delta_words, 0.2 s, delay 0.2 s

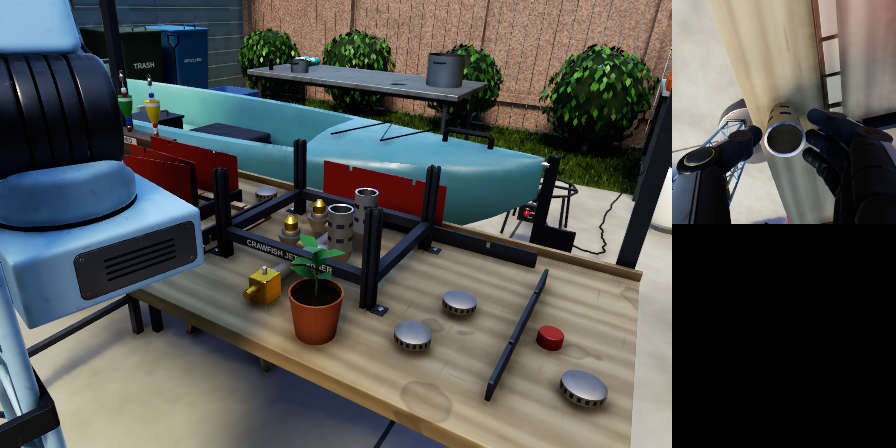R -503 451 980, 3 100 2, 74 -4 67, 57, tips 0 -42 176, 30 39 178, 0 39 178, -30 39 178. Base. Camera 544, 1 42 91, 100 -3 0

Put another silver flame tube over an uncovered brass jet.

R down 7 tipaway 0 close 14t500511498i500495499m500495499r500495499 B500500500
